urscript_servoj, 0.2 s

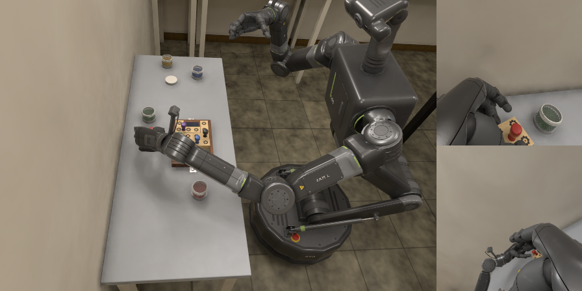R joints 38 36 18 134 -94 70 -98, 427 -174 299, 6 100 -6, 100 -6 3, 96, tips 15 -12 123, 21 106 124, 4 106 125, -13 107 122, -28 104 102. L joints 72 21 -39 61 71 -51 35, 741 77 61, 3 -79 -62, -100 -4 0, 29, tips 15 -16 124, 15 -77 126, 6 -43 74, -10 -40 66, -22 -39 59. Torso joints 155. Camera 586 764 851, -7 -63 -78, -100 -1 10
servoj([0.6679, 0.6299, 0.3124, 2.3437, -1.6421, 1.2153, -1.7099]) # right
rq_move(0) # right
set_thumb([0.015, -0.012, 0.123]) # right
set_index([0.021, 0.106, 0.124]) # right
set_middle([0.004, 0.106, 0.125]) # right
set_ring([-0.013, 0.107, 0.122]) # right
set_little([-0.028, 0.104, 0.102]) # right
servoj([1.2630, 0.3606, -0.6757, 1.0639, 1.2436, -0.8824, 0.6173]) # left
rq_move(178) # left
set_thumb([0.015, -0.016, 0.124]) # left
set_index([0.015, -0.077, 0.126]) # left
set_middle([0.006, -0.043, 0.074]) # left
set_ring([-0.010, -0.040, 0.066]) # left
set_little([-0.022, -0.039, 0.059]) # left
set_torso([0.155])

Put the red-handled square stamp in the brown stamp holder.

servoj([1.2422, 0.3439, -0.6832, 1.0570, 1.2201, -0.8516, 0.6253]) # left
rq_move(198) # left
set_thumb([0.015, -0.021, 0.124]) # left
set_index([0.015, -0.071, 0.126]) # left
set_ring([-0.010, -0.040, 0.065]) # left
set_little([-0.021, -0.039, 0.059]) # left
